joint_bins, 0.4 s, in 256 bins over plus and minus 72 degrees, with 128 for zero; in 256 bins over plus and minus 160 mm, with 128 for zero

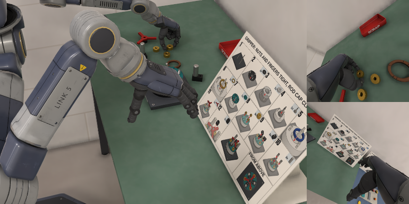R joints 90 71 -50 118 77 -99 15, 375 -380 327, 0 0 -100, 100 0 0, 96, tips 15 -12 123, 21 106 124, 4 106 125, -13 107 122, -28 104 102. L joints 49 55 -81 62 35 -48 34, 627 334 15, 0 0 -100, -98 -21 0, 16, tips 15 -25 124, 15 -68 126, 6 -44 75, -10 -40 66, -21 -39 60. Torso joints 657. Base. Camera 199 -973 865, 20 74 -64, 96 -28 -2

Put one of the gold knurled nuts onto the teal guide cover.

128 128 128 128 128 128 128 255 128 128 128 128 128 128 128 128 128 128 128 128 128 128 128 128 128 128 128 128 128 128 23 128 125 128 128 129 127 128 128 128 128 128 128 128 128 128 128 128 128 128
